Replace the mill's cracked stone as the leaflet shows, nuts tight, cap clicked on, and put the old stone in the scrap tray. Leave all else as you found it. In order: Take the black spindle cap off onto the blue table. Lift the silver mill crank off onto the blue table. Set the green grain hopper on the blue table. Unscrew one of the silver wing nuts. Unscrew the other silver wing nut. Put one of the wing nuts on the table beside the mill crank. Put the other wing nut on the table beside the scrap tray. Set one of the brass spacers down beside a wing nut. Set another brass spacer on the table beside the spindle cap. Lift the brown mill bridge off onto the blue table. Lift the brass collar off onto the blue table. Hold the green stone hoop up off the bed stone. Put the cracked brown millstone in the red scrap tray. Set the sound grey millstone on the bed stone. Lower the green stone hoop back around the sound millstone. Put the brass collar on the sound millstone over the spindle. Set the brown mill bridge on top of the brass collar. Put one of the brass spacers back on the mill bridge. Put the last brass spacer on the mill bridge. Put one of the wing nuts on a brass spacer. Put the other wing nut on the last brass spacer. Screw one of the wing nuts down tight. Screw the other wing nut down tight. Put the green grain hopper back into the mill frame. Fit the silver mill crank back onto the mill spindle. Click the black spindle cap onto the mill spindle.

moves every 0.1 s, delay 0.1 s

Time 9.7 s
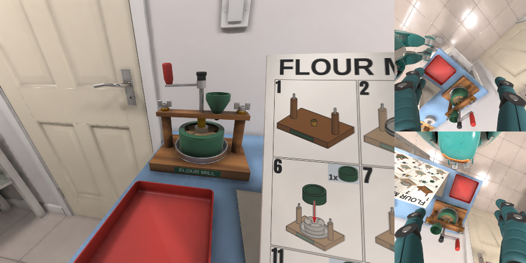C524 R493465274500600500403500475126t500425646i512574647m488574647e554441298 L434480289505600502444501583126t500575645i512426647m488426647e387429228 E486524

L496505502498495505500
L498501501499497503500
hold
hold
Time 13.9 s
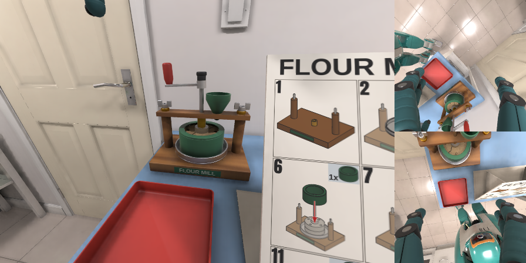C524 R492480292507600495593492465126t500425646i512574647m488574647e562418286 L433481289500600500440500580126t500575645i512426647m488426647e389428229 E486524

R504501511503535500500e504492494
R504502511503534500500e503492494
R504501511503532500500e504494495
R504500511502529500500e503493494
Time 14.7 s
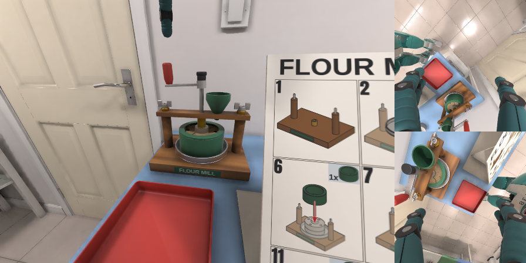C524 R495481301502600498528497404126t500425646i512574647m488574647e565413282 L433481289500600500440500580126t500575645i512426647m488426647e389428229 E486524

R504500508501519500500
R503500506501517501500
R503500505501515501500
R502500504501512500500
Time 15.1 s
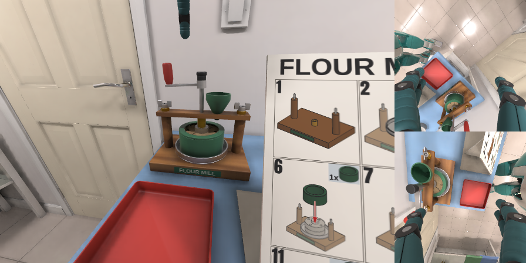C524 R497481304501600499500499400126t500425646i512574647m488574647e566412282 L433481289500600500440500580126t500575645i512426647m488426647e389428229 E486524

R501499504501510500500
R501500503500507501500
R501500502500505501500
hold
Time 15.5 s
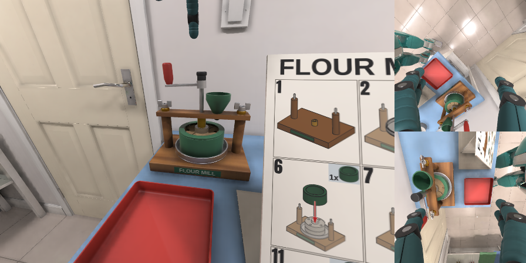C524 R497481306500600499487499401126t500425646i512574647m488574647e567412281 L433481289500600500440500580126t500575645i512426647m488426647e389428229 E486524

hold
R500500500
hold
hold
R502502507t500506500i500494500m500494500
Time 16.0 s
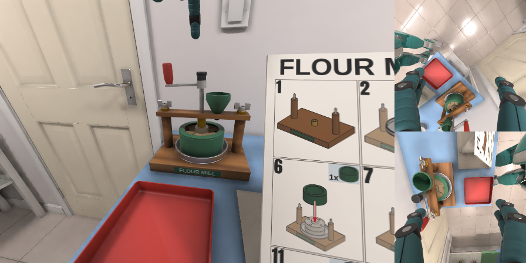C524 R497481306500600499486499401126t500425646i512574647m488574647e567412281 L433481289500600500440500580126t500575645i512426647m488426647e389428229 E486524

R503505514t500512500i500488500m500488500
R505508521500500499500t500511500i500489500m500489500
R506509525t500509499i500490499m500490499
R506509527t500507500i500489500m500489500
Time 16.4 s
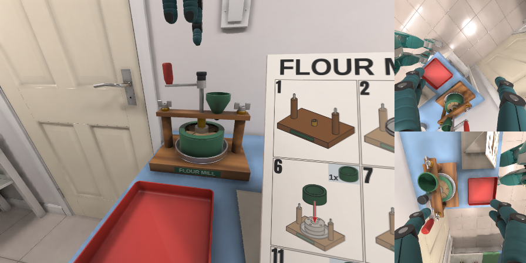C524 R499484314501600499486499401106t500438646i512561647m488561647e566415284 L433481289500600500440500580126t500575645i512426647m488426647e389428229 E486524

R506509527t500506500i500489500m500489500
R506509527t500506500i500488500m500488500
R507509527501500499500t500507500i500489500m500489500
R506509527t500507500i500489500m500489500
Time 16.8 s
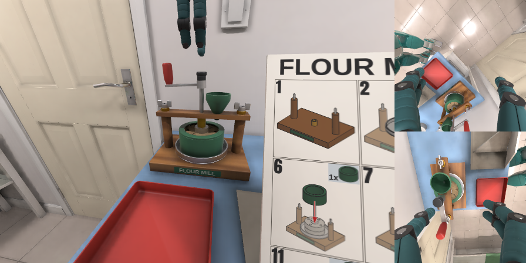C524 R502488326501600499486499401084t500445646i512547647m488547647e565420288 L433481289500600500440500580126t500575645i512426647m488426647e389428229 E486524

R506509526t500508500i500488500m500488500
R505508522t500508500i500488500m500488500
R504506517t500509500i500489500m500489500
R502503511t500509500i500495500m500495500
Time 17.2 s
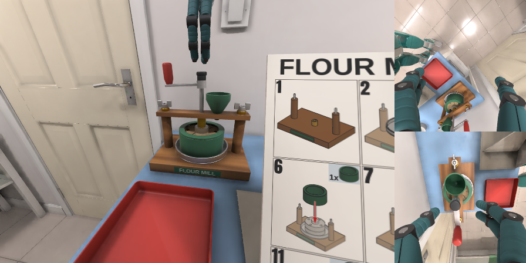C524 R504491335501600499486500401062t500455646i512534647m488534647e563425291 L433481289500600500440500580126t500575645i512426647m488426647e389428229 E486524

R501502507t500509500i500496500m500496500
Rt500512500
Rt500507499i500492499m500492499
R500500500t500502500i500499500m500499500
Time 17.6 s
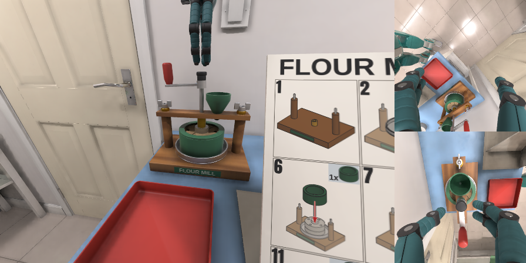C524 R504492337501600500486500401045t500467646i512529647m488529647e562426292 L433481289500600500440500580126t500575645i512426647m488426647e389428229 E486524

Rt500507499i500496499m500496499
Rt500502500i500503500m500503500
hold
hold
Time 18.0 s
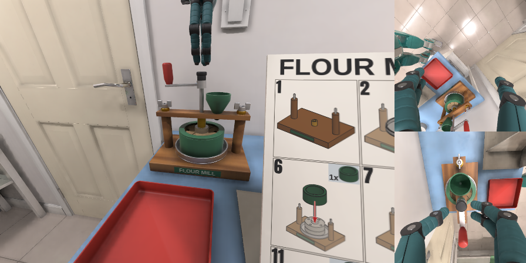C524 R504491337501600500486500401041t500470645i512529646m488529646e562426292 L433481289500600500440500580126t500575645i512426647m488426647e389428229 E486524

hold
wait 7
R499505500
R499510500
R499513500
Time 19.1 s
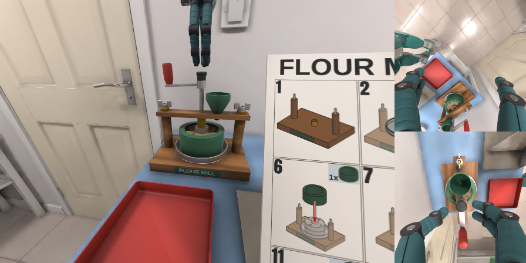C524 R504494337501600500486500401043t500469645i512530646m488530646e562427292 L433481289500600500440500580126t500575645i512426647m488426647e389428229 E486524

R499512500t500504500i500496500m500496500e497501501
R500509500t500505500i500495500m500495500
R500506500
Rt500505500i500495500m500495500
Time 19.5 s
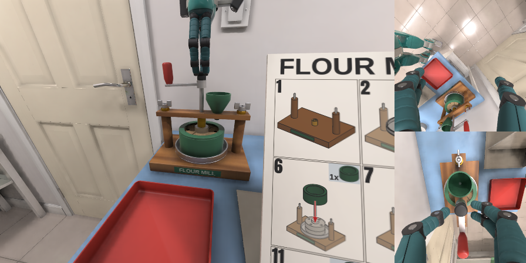C524 R504497337501600500486500401035t500473645i512526646m488526646e562427292 L433481289500600500440500580126t500575645i512426647m488426647e389428229 E486524

Rt500505500i500495500m500495500
Rt500505500
Rt500505500i500496500m500496500
Rt500505500i500496500m500496500
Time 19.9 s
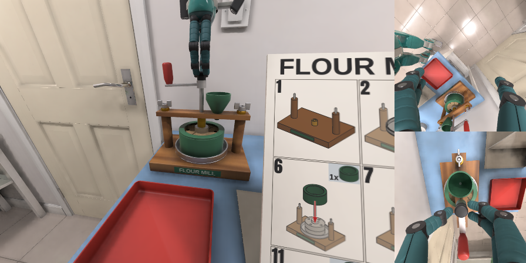C524 R504498337501600500486500401024t500479645i512521646m488521646e562427292 L433481289500600500440500580126t500575645i512426647m488426647e389428229 E486524

Rt500505500i500496500m500496500
Rt500505500i500496500m500496500
Rt500499500i500496500m500501500
Rt500499500i500496500
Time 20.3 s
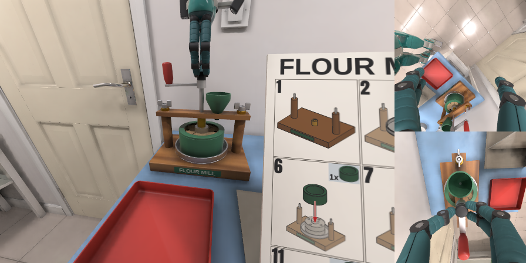C524 R504498337501600500486500401019t500482646i512517647m488519647e562427292 L433481289500600500440500580126t500575645i512426647m488426647e389428229 E486524

Rt500501500i500501500m500499500
Rt500514495i500493497m500490497
Rt500522490i500487494m500483494
R500497500t500518492i500487495m500486495
R500494500t500519491i500486495m500483494
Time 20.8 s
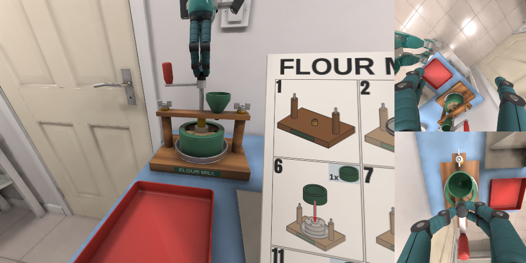C524 R504498337501600500486500401014t500485645i512515646m488518646e562427292 L433481289500600500440500580126t500575645i512426647m488426647e389428229 E486524

R500492500t500522489i500483493m500480492
R500493500
R500492500t500523488i500483493m500479491
R500492500t500524488
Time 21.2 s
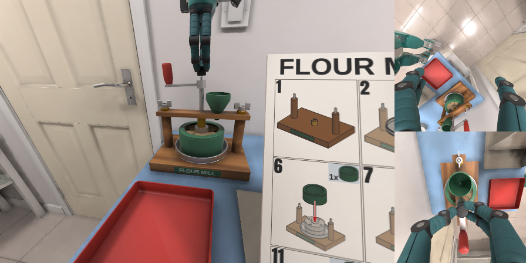C524 R504494337501600500486500401013t500486645i512514646m488518646e562426292 L433481289500600500440500580126t500575645i512426647m488426647e389428229 E486524

R500493500t500524487i500482492m500478490
R500494500t500525487
R500496500i500481492m500477490
Rt500526486
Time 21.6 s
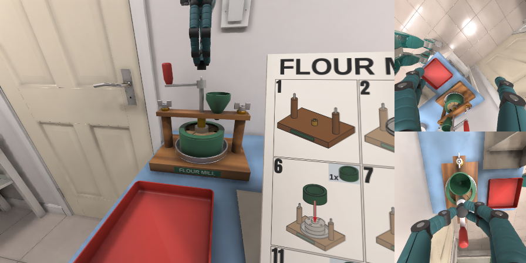C524 R504492337501600500486500401013t500486645i512514646m488518646e562425291 L433481289500600500440500580126t500575645i512426647m488426647e389428229 E486524

Ri500480491m500476489
Rt500527485
R500499500m500475489
R503494500t500528484i500479491
R508490499t500529483i500479490m500474488
R520493498i500478490m500473488
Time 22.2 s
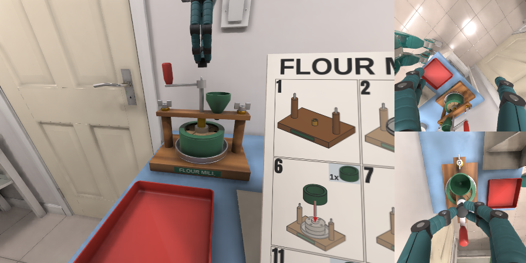C524 R506489337501600500486500401012t500486644i512514646m488518646e563424291 L433481289500600500440500580126t500575645i512426647m488426647e389428229 E486524

R533500497i500478489m500473487 L500500500
R544509496t500530482
R549516495499500500500
R550522495
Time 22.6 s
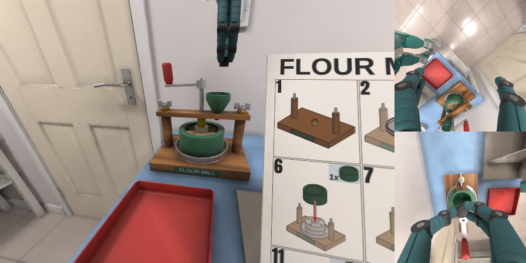C524 R523492336501600500486500401012t500486644i512514645m488518646e579424288 L433481289500600500440500580126t500575645i512426647m488426647e389428229 E486524

R549525494
R547527495e537506489
R546529495
R544532495
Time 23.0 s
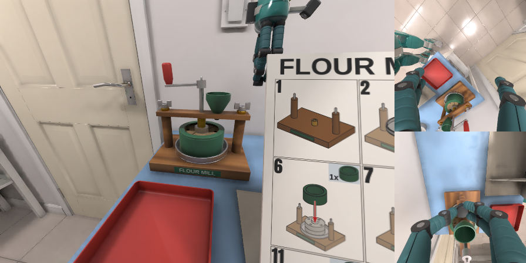C524 R543504334501600500486500401012t500486644i512514645m488518646e595427284 L433481289500600500440500580126t500575645i512426647m488426647e389428229 E486524

R542536495
R539538496
R536540497
R531544497
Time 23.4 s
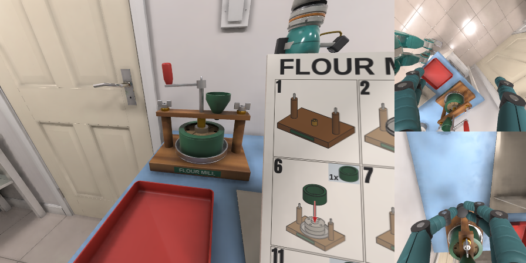C524 R560520332502600499485500401012t500486644i512514645m488518646e607434281 L433481289500600500440500580126t500575645i512426647m488426647e389428229 E486524

R526547497
R520549497e509524504
R515550498e504523507
R508543499
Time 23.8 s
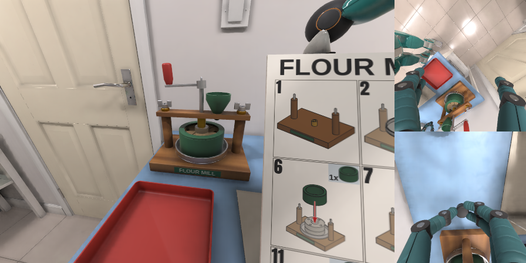C524 R569541331502600499485500401012t500486644i512514645m488518646e610444283 L433481289500600500440500580126t500575645i512426647m488426647e389428229 E486524

R503535499t500529483m500472486
R500523500
R500517500
R500511500
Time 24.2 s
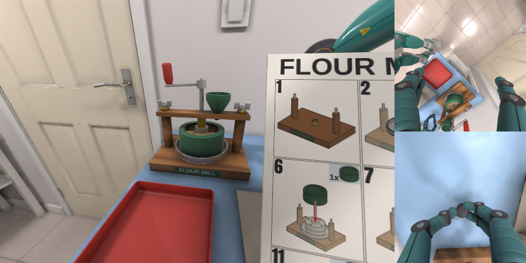C524 R570553331502600500485500401012t500486644i512514645m488518646e608449287 L433481289500600500440500580126t500575645i512426647m488426647e389428229 E486524

R500506500
hold
R500501500
hold
hold
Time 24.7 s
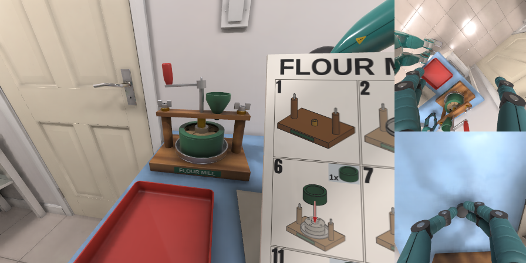C524 R570555331502600500485500401012t500486644i512514645m488518646e608450287 L433481289500600500440500580126t500575645i512426647m488426647e389428229 E486524

R501499500t500523489i500483493m500478491
Rt500508497i500494498m500492498
R501499500t500499500i500501500m500501500
R500499500t500498500i500502500m500502500
R500499500t500498500i500503500m500503500
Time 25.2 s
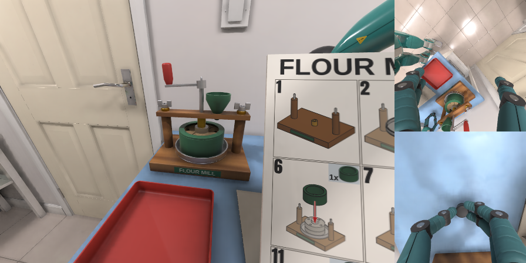C524 R571554331502600500485500401016t500484645i512515646m488519647e608450287 L433481289500600500440500580126t500575645i512426647m488426647e389428229 E486524

R500498500t500497500i500504500m500504500
R500492500t500492500i500508500m500507500
R499484500m500504500
R497471500m500501500
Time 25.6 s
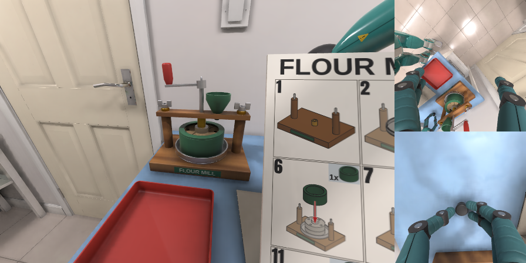C524 R571552331502600500485500401027t500479645i512521646m488524647e609448286 L433481289500600500440500580126t500575645i512426647m488426647e389428229 E486524

R495459501t500495501i500504501m500501500
R489452502t500494501i500505501m500504500
R482450502t500495500e496479494
R474451503e489479499
